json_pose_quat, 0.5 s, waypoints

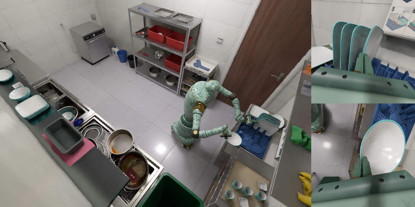R 479 -351 986, 35 19 -92, 85 34 40, 2. L 763 93 944, 96 29 2, 29 -96 -1, 3. Base. Camera 187 -1421 2499, -32 56 -76, 87 50 1
{"right": {"position": [0.479, -0.351, 0.986], "rotation": [0.094, 0.546, 0.812, 0.181], "gripper": 0.002}, "left": {"position": [0.763, 0.093, 0.944], "rotation": [0.109, -0.692, -0.099, -0.707], "gripper": 0.003}, "base": [0.000, 0.000, 0.000]}

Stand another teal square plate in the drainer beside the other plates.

{"right": {"position": [0.479, -0.350, 0.987], "rotation": [0.095, 0.546, 0.812, 0.183], "gripper": 0.000}, "left": {"position": [0.763, 0.100, 0.937], "rotation": [0.104, -0.693, -0.110, -0.705], "gripper": 0.020}}
